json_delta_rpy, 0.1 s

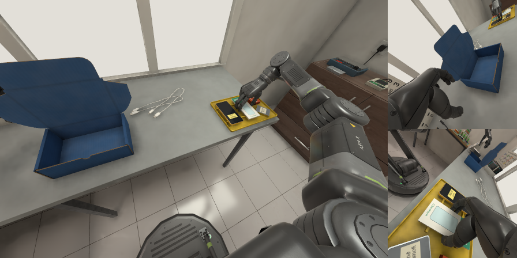R 512 -502 29, 0 0 -100, -2 100 0, 65, tips 15 6 125, 24 86 126, 6 86 125, -10 40 63, -21 39 56. L 504 362 165, 19 -18 -97, -70 67 -26, 65, tips 15 -7 124, 24 -87 125, 7 -87 125, -10 -41 67, -21 -39 60. Base. Head -24 40. Camera 185 -35 447, 53 -31 -79, -40 -91 9

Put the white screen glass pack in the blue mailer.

{"right": {"position": {"x": 0.1, "y": 0.0, "z": 15.6}, "grip": 0.52, "ring": {"ring_x": 0.1, "ring_y": -0.1, "ring_z": -1.4}, "little": {"little_x": -0.8, "little_y": -0.8, "little_z": -1.0}}}
